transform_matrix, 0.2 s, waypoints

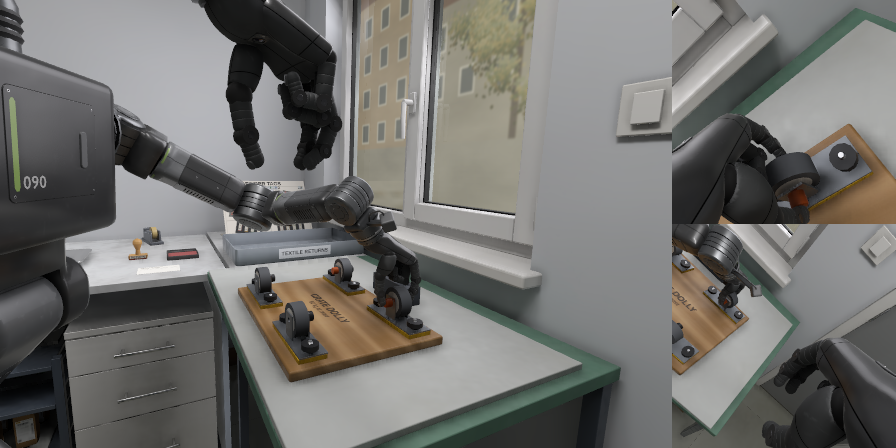R 416 -158 347, 0 0 -100, 82 58 0, 37, tips 15 21 124, 24 72 125, 6 73 125, -10 40 66, -22 39 59. L 596 180 81, 0 0 -100, -90 -43 0, 35, tips 15 -13 125, 15 -81 125, 6 -45 63, -10 -41 57, -22 -41 51. Base. Camera 466 -503 335, 1 99 -15, 100 0 2
right matrix: -0.579 0.815 0.001 0.416 0.815 0.579 -0.001 -0.158 -0.001 0.000 -1.000 0.347; gripper: 0.037; thumb: 0.015 0.021 0.124; index: 0.024 0.072 0.125; middle: 0.006 0.073 0.125; ring: -0.010 0.040 0.066; little: -0.022 0.039 0.059
left matrix: 0.428 -0.904 -0.001 0.596 -0.904 -0.428 -0.004 0.180 0.003 0.003 -1.000 0.081; gripper: 0.035; thumb: 0.015 -0.013 0.125; index: 0.015 -0.081 0.125; middle: 0.006 -0.045 0.063; ring: -0.010 -0.041 0.057; little: -0.022 -0.041 0.051
base: 0.000 0.000 0.000

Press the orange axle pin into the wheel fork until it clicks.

right matrix: -0.579 0.815 0.001 0.416 0.815 0.579 -0.001 -0.159 -0.001 0.000 -1.000 0.347; thumb: 0.014 0.021 0.124; index: 0.024 0.072 0.126; middle: 0.006 0.072 0.125; little: -0.021 0.039 0.059
left matrix: 0.427 -0.904 0.001 0.596 -0.904 -0.427 -0.003 0.181 0.003 0.001 -1.000 0.083; gripper: 0.036; thumb: 0.015 -0.012 0.124; index: 0.015 -0.082 0.125
